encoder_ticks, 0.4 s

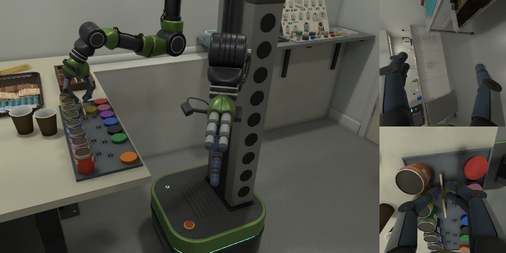R joints -17 -2 111 -11 -71 -163, 494 -115 806, 0 0 -100, -100 -1 0, 11, tips 0 -15 145, 12 13 146, -12 13 146. L joints 58 -9 134 0 -102 0, 323 599 952, 48 75 -46, -25 -38 -89, 126, tips 0 75 145, 12 -74 147, -12 -74 147. Torso joints 588. Base. Camera 573 1020 1306, -36 -79 -50, -91 41 3
1854,2022,3316,1920,1242,189,11,0,-15,145,12,13,146,-12,13,146,2703,1946,3569,2050,891,2044,126,0,75,145,12,-74,147,-12,-74,147,588,0,0,2048

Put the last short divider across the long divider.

1854,2014,3290,1918,1276,195,11,0,-15,145,12,13,146,-12,13,146,2703,1946,3569,2050,891,2044,126,0,75,145,12,-74,147,-12,-74,147,588,0,0,2048
